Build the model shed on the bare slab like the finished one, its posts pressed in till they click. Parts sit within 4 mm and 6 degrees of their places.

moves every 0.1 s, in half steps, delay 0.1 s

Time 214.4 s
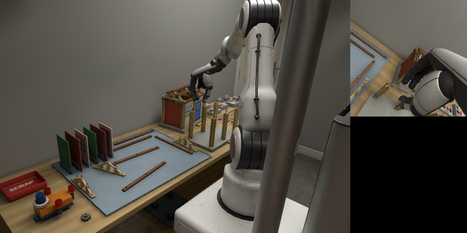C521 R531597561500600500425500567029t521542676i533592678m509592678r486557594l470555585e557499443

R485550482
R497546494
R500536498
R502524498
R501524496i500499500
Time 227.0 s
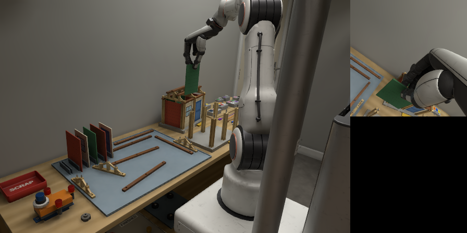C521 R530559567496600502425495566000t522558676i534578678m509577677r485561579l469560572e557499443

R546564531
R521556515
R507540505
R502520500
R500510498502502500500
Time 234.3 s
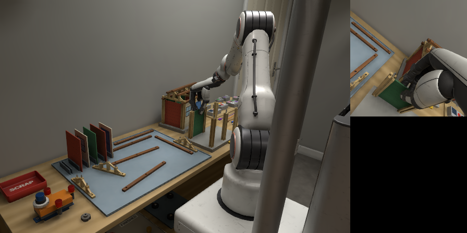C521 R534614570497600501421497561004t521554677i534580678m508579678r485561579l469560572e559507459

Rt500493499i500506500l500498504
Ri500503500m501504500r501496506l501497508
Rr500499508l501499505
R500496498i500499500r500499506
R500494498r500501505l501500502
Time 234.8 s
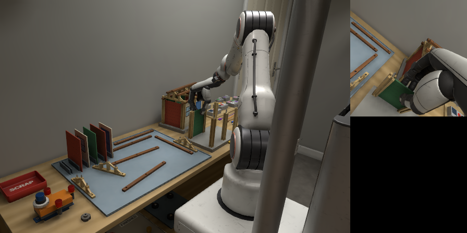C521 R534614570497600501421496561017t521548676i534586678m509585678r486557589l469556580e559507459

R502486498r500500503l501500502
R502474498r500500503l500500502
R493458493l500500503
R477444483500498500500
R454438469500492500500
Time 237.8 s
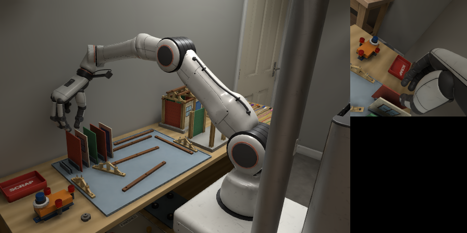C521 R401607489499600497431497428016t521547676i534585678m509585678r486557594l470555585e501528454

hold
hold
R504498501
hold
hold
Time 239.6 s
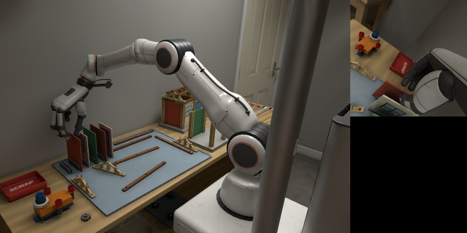C521 R400617490498600497431496428016t521547676i534585678m509585678r486557594l470555585e500530455

hold
hold
R504498499
hold
Rt500502500i500498500m500498500
Rt500504500i500496500m500496500
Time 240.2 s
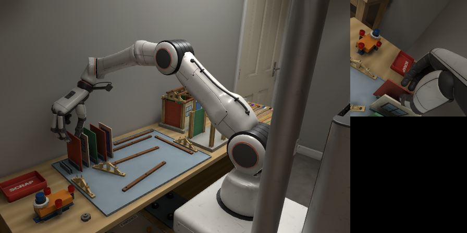C521 R401617490498600497431496428016t521548676i534585678m509585678r486557594l470555585e500530455

Rt500504500i500496500m500496500
Rt500504500i500496500m500496500
Rt500504500i500496500m500496500
Rt500504500i500495500m500496500
Rt500504500i500495500m500496500
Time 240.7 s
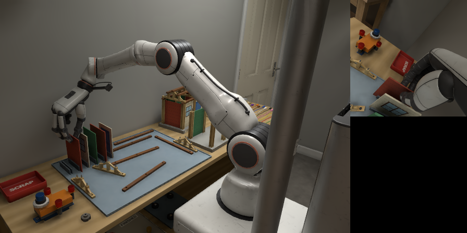C521 R401617490498600497431496428004t522554676i534579678m509578678r486557594l470555585e500530455

Rt500499500i500495500m500495500
R502498500t501509497i499497498m500497498r500500498l500501498
Rt502520492i498493496m499493495r500500496l501500496
Rt503529489i497490495m499491494r500500496l501501496
Rt503525490r500500496l501501496
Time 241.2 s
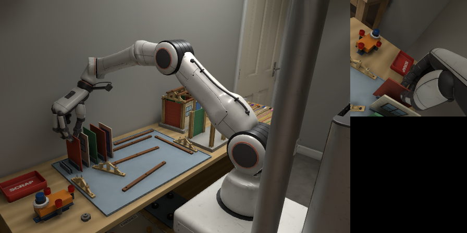C521 R401617490498600497431496428000t522557676i534576677m508576677r486557590l470556581e500530455

Rm500489495r500500496l501501496
Ri497488495r500500496
Rr500501496l500501497
Rr500501496l500501497
hold
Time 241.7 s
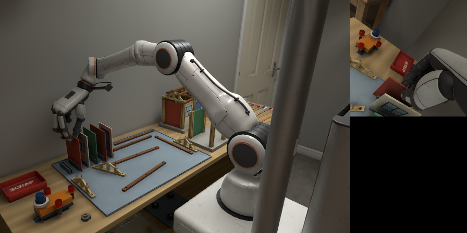C521 R401617490498600497431496428000t522557676i533576677m510576677r486557585l470557577e500530455

Rr499501497l500501497
R502494500
R502490500r499502498l500501498
R504480499
R504464499
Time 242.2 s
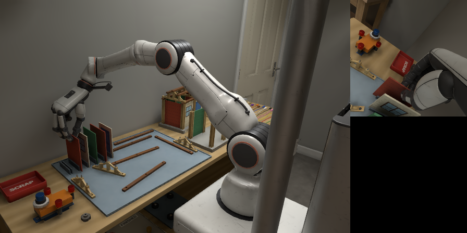C521 R400616489498600497431496428000t522557676i533576677m510576677r486559581l469559573e500529455

R502438500500502500500m498489494r500502498
R502414502500506500500
R502394500500516500500
R504384499500530500500
R506376499502544500500
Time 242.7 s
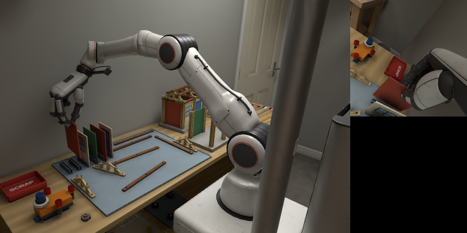C521 R400595490497600497424496435000t522557676i533576677m509576677r486561579l469559572e505521451

R513370504502554500500
R537382514500558502500
R563402526500562502500
R585428537502564502500
R596448541502566500500
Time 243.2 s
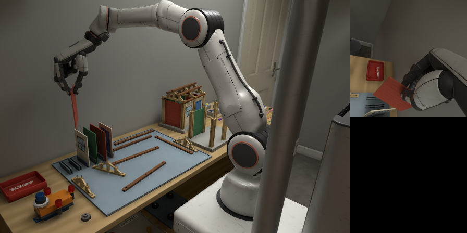C521 R410565494496600499402496483000t522557676i533576677m509576677r486561579l469559572e526502436

R600468543502566500500
R596480543502564500500
R592490542502562498500
R587494537502558498500
R583498535504556497500
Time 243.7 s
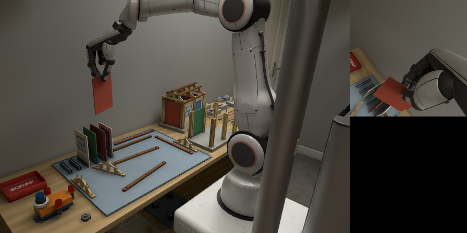C521 R437558506496600501412496547000t522557676i533576677m509576677r486561579l469559572e546494421

R581498536504556497500
R579498536501556496500
R579500536501556496500
R583500539501558496500
R590500540501560496500t502523491
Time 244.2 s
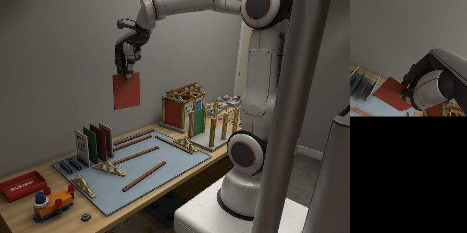C521 R459558515497600503448496586000t522557676i533576677m509576677r486561579l469559572e554493412

R596500543501564496500
R599500547501568496500
R605500550501568496500
R612500553501570496500
R614500552499568496500
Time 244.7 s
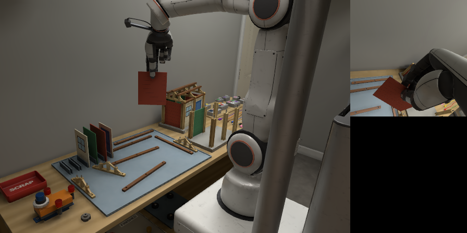C521 R484558526498600504502496600000t522557676i533576677m509576677r486561579l469559572e556493411

R618502556499568494500
R621504557499562494500
R621508557499556494500
R618512556499546496500
R607520549499534496500
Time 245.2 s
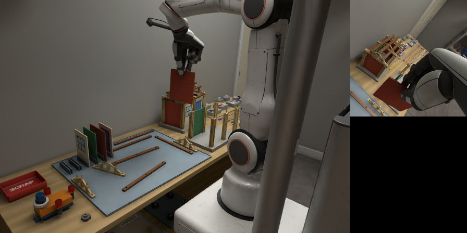C521 R516558540501600503557497582000t522557676i533576677m509576677r486561579l469559572e552493418

R594534542499520494500
R576544534501508496500
R550544520
R526536508
R508524501
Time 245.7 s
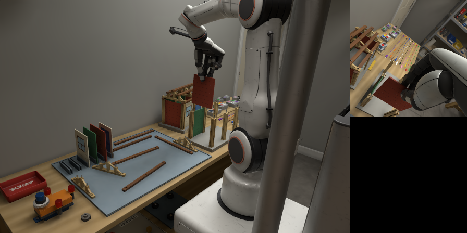C521 R537568549502600503566496575000t522557676i533576677m509576677r486561579l469559572e552493422

R502512500
R500504500500500498500
hold
hold
hold
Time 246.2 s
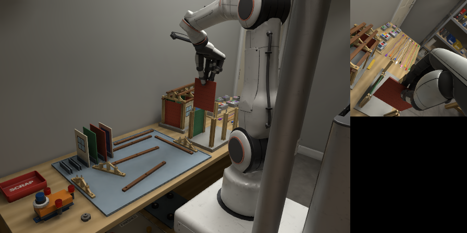C521 R537570549503600503566495575000t522557676i533576677m509576677r486561579l469559572e552494422

hold
hold
R499500496
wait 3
R500500498500498500500
R502500498502496500500
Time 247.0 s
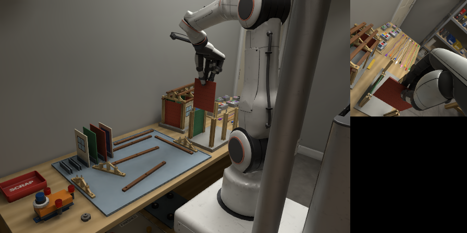C521 R537571549504600503566495575000t522557676i533576677m509576677r486561579l469559572e552494422

R502502498
R502504498
R500506498
R500508498
R500510498
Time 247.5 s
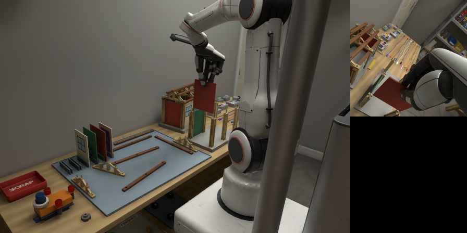C521 R537573549504600504565495576000t522557676i533576677m509576677r486561579l469559572e552493421

R502514500
R502514500
R502512498
R500508498
R500506498
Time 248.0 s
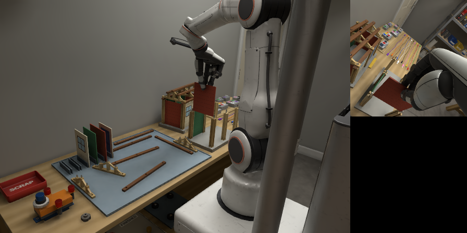C521 R537576549504600504565495576000t522557676i533576677m509576677r486561579l469559572e552494422

hold
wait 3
R502498500t501523491m499490495
R502502500
R500506500
R500510498
